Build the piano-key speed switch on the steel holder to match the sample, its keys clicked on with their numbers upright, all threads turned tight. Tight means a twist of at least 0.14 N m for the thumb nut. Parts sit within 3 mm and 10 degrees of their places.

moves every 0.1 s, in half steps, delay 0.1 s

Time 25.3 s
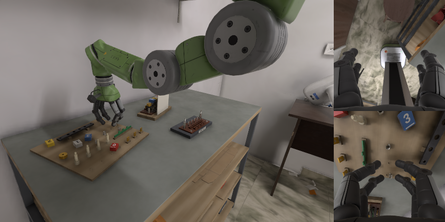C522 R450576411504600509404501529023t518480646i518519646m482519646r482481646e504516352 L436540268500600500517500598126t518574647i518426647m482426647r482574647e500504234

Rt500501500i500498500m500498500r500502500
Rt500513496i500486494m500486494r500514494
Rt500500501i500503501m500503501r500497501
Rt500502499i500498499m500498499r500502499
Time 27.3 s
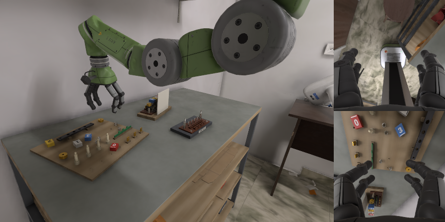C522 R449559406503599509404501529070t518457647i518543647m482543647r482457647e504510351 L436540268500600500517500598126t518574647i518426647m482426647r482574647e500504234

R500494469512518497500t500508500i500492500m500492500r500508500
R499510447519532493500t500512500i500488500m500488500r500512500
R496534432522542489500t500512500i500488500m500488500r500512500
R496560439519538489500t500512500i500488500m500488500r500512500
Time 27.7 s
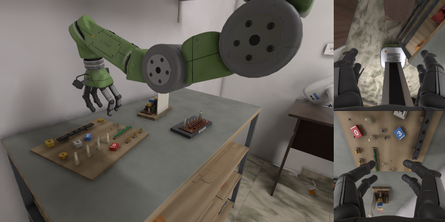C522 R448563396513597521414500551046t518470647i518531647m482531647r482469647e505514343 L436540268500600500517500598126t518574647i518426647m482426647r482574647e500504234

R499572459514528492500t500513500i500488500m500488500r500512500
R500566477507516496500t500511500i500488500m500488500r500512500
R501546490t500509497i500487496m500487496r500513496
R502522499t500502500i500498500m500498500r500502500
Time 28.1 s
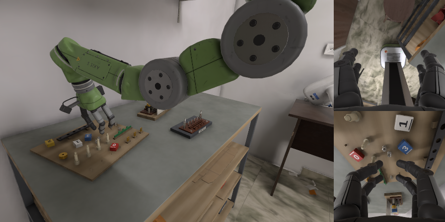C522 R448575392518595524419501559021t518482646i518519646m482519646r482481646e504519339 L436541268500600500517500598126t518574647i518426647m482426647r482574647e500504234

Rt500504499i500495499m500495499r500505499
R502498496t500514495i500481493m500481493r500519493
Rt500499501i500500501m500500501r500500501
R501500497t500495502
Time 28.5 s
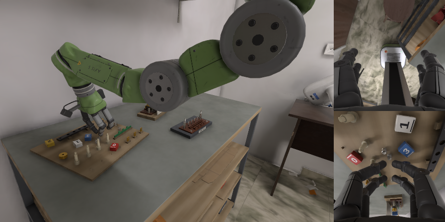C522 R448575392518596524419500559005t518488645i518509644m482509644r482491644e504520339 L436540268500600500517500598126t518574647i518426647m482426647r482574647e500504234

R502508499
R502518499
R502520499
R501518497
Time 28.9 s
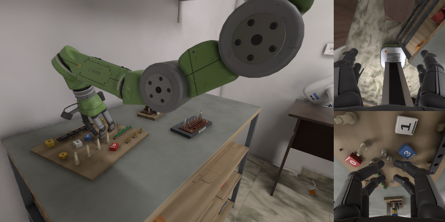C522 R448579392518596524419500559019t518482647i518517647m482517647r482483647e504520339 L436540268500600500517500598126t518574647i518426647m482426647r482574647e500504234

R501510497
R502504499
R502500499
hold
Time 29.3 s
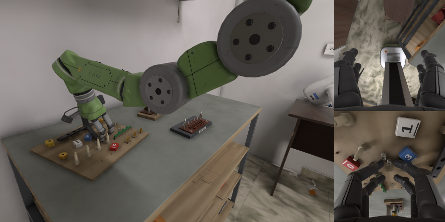C522 R448581392518596524419500559019t518482647i518517647m482517647r482483647e504521339 L436540268500600500517500598126t518574647i518426647m482426647r482574647e500504234

hold
Rt500506500i500495500m500495500r500505500
hold
Rt500506500i500495500m500494500r500506500
Rt500506500i500495500m500494500r500506500
Rt500501500i500499500m500494500r500506500
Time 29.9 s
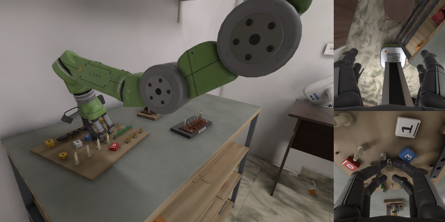C522 R448580392518596524419500559009t518488647i518513647m482512647r482488647e504521339 L436540268500600500517500598126t518574647i518426647m482426647r482574647e500504234

Rm500494500r500506500
Rt500503499i500496499m500498499r500502499
Rt500508497i500491497m500495497r500505497
R503484498m500495497r500505497
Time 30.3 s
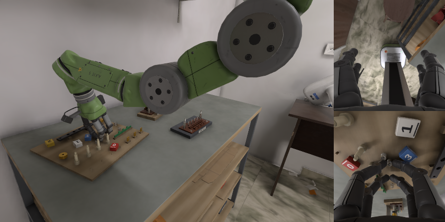C522 R448580392518596524419500559008t518489647i518513647m482507646r482493646e504521339 L436540268500600500517500598126t518574647i518426647m482426647r482574647e500504234

R506456499m500495497r500505497
R527430510i500491497r500505498
R562414526500502500500
R595418538500504500500
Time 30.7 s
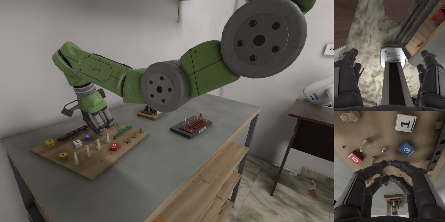C522 R451571393517596524419500559007t518490647i518513647m482506645r482494646e508519339 L436541268500600500517500598126t518574647i518426647m482426647r482574647e500504234

R618434548
R629454551501504497500
R632466553501506497500
R634476552
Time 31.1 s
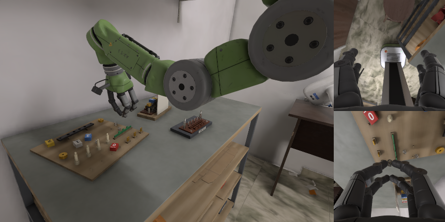C522 R478558405517596524421499561007t518490647i518513647m482506645r482494646e521518338 L436540268500600500517500598126t518574647i518426647m482426647r482574647e500504234

R637482548501504497500
R640488546501504497500
R642492545501504497500
R640498542501504497500
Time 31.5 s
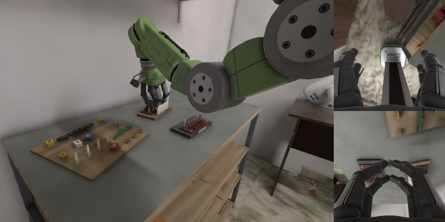C522 R506555415518596523422499563007t518490647i518513647m482506645r482494646e531519336 L436540268500600500517500598126t518574647i518426647m482426647r482574647e500504234

R637504537501504497500
R616510530
R587518520
R551516511501502497500
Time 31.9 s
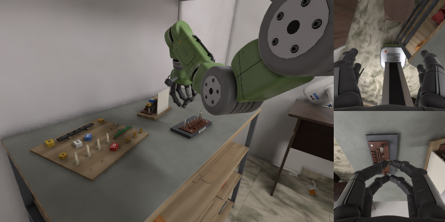C522 R528557421518596523424499564007t518490647i518513647m482506645r482494646e536521336 L436540268500600500517500598126t518574647i518426647m482426647r482574647e500504234

hold
R506500499t500505498i500493497m500497499r500503499
hold
hold
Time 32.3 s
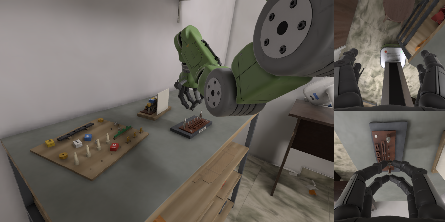C522 R532559422520595523424500565007t518490647i518513647m482507646r482494646e536522336 L436540268500600500517500598126t518574647i518426647m482426647r482574647e500504234

R501522497i500492497
R502546499
R503554498
R502546496
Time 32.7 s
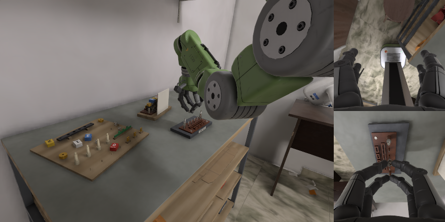C522 R532566422520595522424500565007t518490647i518513647m482507646r482494646e536524335 L436540268500600500517500598126t518574647i518426647m482426647r482574647e500504234

R501528497
hold
hold
R502498496
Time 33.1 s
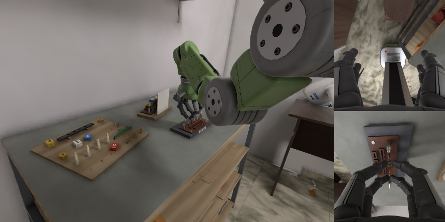C522 R532570422520595523424500565007t518490647i518513647m482507646r482494646e536526334 L436540268500600500517500598126t518574647i518426647m482426647r482574647e500504234

hold
R501504495
R500506493
R501506495
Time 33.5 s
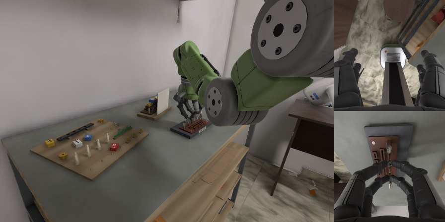C522 R532571422520595523424500565007t518490647i518513647m482507646r482494646e537526333 L436540268500600500517500598126t518574647i518426647m482426647r482574647e500504234

R501506497
R501508497
R501508497
R502504499
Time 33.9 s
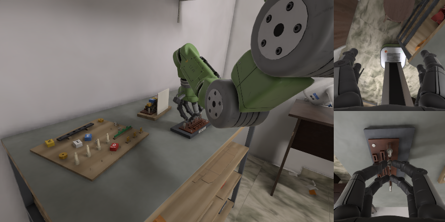C522 R532573421520595523424500565007t518490647i518513647m482507646r482494646e537527333 L436540268500600500517500598126t518574647i518426647m482426647r482574647e500504234

hold
hold
hold
R501508497t500502499i500496498m500498499r500502499
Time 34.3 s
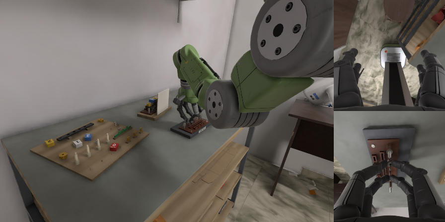C522 R532573421520595523424500565007t518490647i518513647m482507646r482494646e537527333 L436540268500600500517500598126t518574647i518426647m482426647r482574647e500504234

R501516497t499500500i500499500m500499500r500501500
Rt500499500i500501500m500501500r500499500
Rt500498500i500502500m500502500r500498500
R503498498t500498500i500503500m500503500r500497500
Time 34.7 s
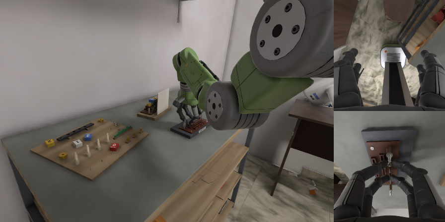C522 R532575421520595523424500565010t518488647i518514647m482508646r482493646e537527333 L436540268500600500517500598126t518574647i518426647m482426647r482574647e500504234

Rt500497500i500503500m500503500r500497500
Rt500496499i500504499m500506500r500493500
R501494497i500501499m500506500
R501472497m500505501
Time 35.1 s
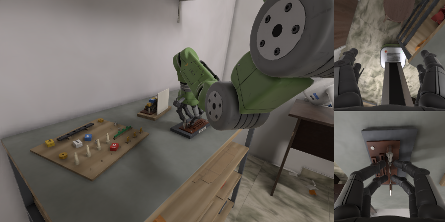C522 R532575421520595523424500565017t518484646i518517646m482513646r482487646e537527333 L436540268500600500517500598126t518574647i518426647m482426647r482574647e500504234

R495446496501498502500i500499500r500497501
R462430490501494502500
R423432481500490500500
R392448472497486499500
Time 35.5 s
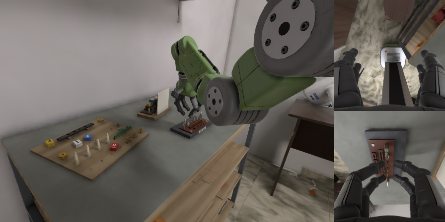C522 R524563420518595524422499562017t518484646i518516646m482516647r482484647e535524334 L436540268500600500517500598126t518574647i518426647m482426647r482574647e500504234

R376468465498484501500
R371482461500482500500
R371490456500482500500
R372496451498482501500
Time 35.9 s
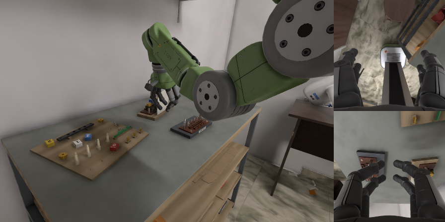C522 R498558412516595526415500552017t518484646i518516646m482516647r482484647e529522335 L436540268500600500517500598126t518574647i518426647m482426647r482574647e500504234

R373500448499484503500e459490506
R374506443499482503500e456492505
R375512440499482503500e454494502
R380520437498482501500
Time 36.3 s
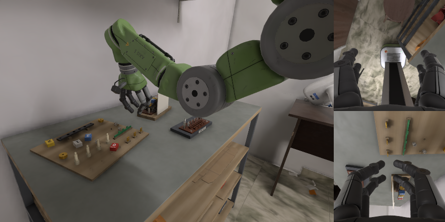C522 R469560400512595527408500540017t518484646i518516646m482516647r482484647e521520336 L436540268500600500517500598126t518574647i518426647m482426647r482574647e500504234

R383528437498482501500
R394544440499482503500
R410558447499484503500
R446560465499490503500
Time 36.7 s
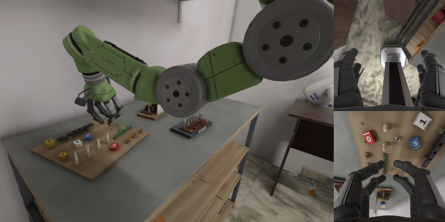C522 R450568390510595528405501531017t518484646i518516646m482516647r482484647e510521336 L436540268500600500517500598126t518574647i518426647m482426647r482574647e500504234

R476552484
R496532493
hold
R503500498501498502500
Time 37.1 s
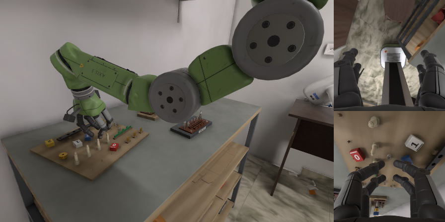C522 R446575388509596528404500529017t518484646i518516646m482516647r482484647e509523335 L436540268500600500517500598126t518574647i518426647m482426647r482574647e500504234

hold
hold
hold
hold
hold
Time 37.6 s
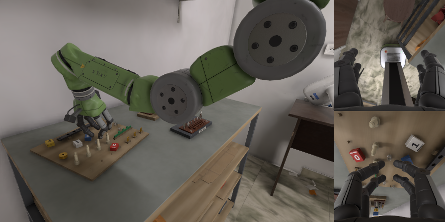C522 R446575388508595529404500528017t518484646i518516646m482516647r482484647e510524335 L436540268500600500517500598126t518574647i518426647m482426647r482574647e500504234

R501498502
hold
hold
hold
R503510498t500499500i500501500m500502500r500498500
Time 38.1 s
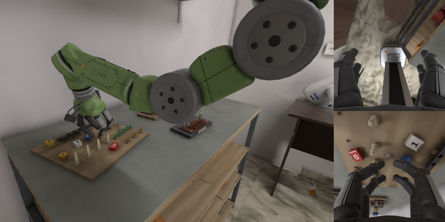C522 R446575388508595529404500528017t518484646i518516646m482516647r482484647e510523335 L436540268500600500517500598126t518574647i518426647m482426647r482574647e500504234

R503520498
R502524499
R502518499
R502510499
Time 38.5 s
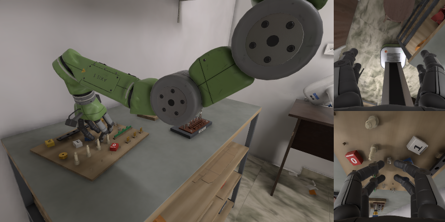C522 R446580388509595529404500528018t518483646i518517646m482518647r482482647e510525335 L436540268500600500517500598126t518574647i518426647m482426647r482574647e500504234

R502504499
hold
hold
hold
R501498497
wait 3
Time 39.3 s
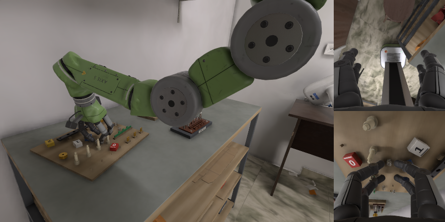C522 R446581388508595529404500528018t518483646i518517646m482518647r482482647e510525335 L436540268500600500517500598126t518574647i518426647m482426647r482574647e500504234

Rt500504501i500496501m500494500r500506500
Ri500496501
Rt500505500i500495500r500506500
Rt500506500i500493500m500494500r500506500
Rt500506500i500493500m500494500r500506500
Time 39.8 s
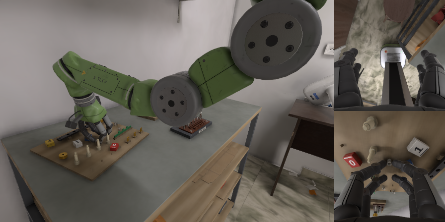C522 R446580388508595529404500528008t518489647i518513647m482511647r482489647e510525335 L436540268500600500517500598126t518574647i518426647m482426647r482574647e500504234

Rt500501500i500499500m500494500r500506500
Rt500503498i500496498m500498499r500502499
Rt500507497i500491496m500495497r500505497
R503486501i500490496m500494497r500506497
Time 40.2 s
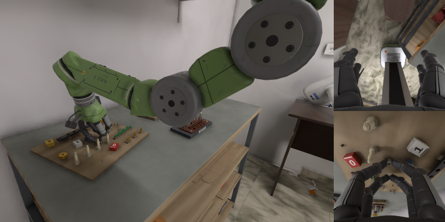C522 R446580388508595529404500528007t518489647i518512647m482507646r482493646e510525335 L436540268500600500517500598126t518574647i518426647m482426647r482574647e500504234

R505462501
R522438517500496500500r500505498
R552428543500490500500
R580436566500484500500
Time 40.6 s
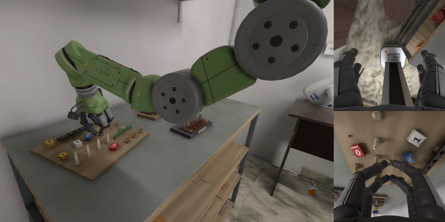C522 R451570392507596529403500525006t518490647i518512647m482506646r482494646e512523336 L436541268500600500517500598126t518574647i518426647m482426647r482574647e500504234

R599452576500482500500
R609468577499482498500
R613478575501482497500
R617486570502482499500
